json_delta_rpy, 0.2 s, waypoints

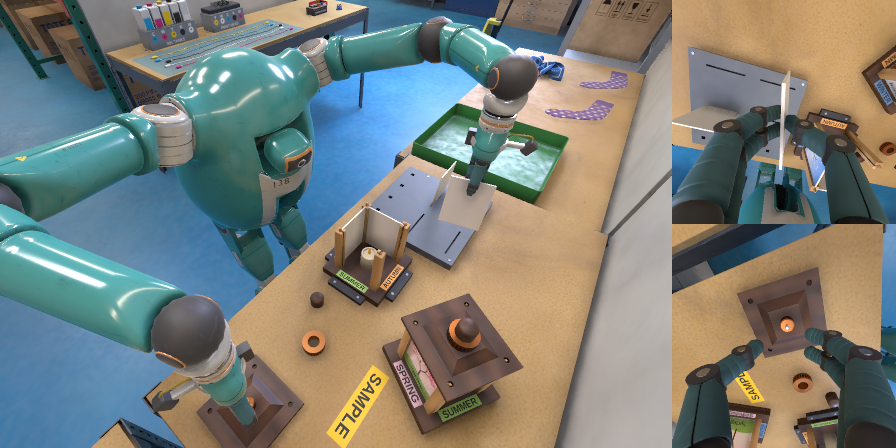R 447 -442 88, 1 1 -100, -96 27 -1, 45, tips 0 -32 145, 12 31 147, -12 30 146. L 564 142 197, 3 0 -100, 22 -98 1, 0, tips 0 8 145, 12 -8 146, -12 -7 146. Base. Camera 658 -465 647, -42 54 -73, 78 62 1

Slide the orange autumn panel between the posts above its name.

{"right": {"position": {"x": -0.1, "y": 0.0, "z": 0.0}, "rotation": {"roll": -0.1, "pitch": -0.1, "yaw": 0.0}, "thumb": {"thumb_x": 0.0, "thumb_y": 0.6, "thumb_z": 0.0}, "index": {"index_x": 0.0, "index_y": -0.3, "index_z": -0.1}, "middle": {"middle_x": 0.0, "middle_y": 0.0, "middle_z": -0.1}}, "left": {"position": {"x": -9.3, "y": -40.2, "z": 16.9}, "rotation": {"roll": 1.1, "pitch": -0.4, "yaw": -21.8}, "thumb": {"thumb_x": 0.0, "thumb_y": -11.8, "thumb_z": -5.8}, "index": {"index_x": 0.0, "index_y": 8.3, "index_z": -4.1}, "middle": {"middle_x": 0.0, "middle_y": 9.1, "middle_z": -4.0}}}
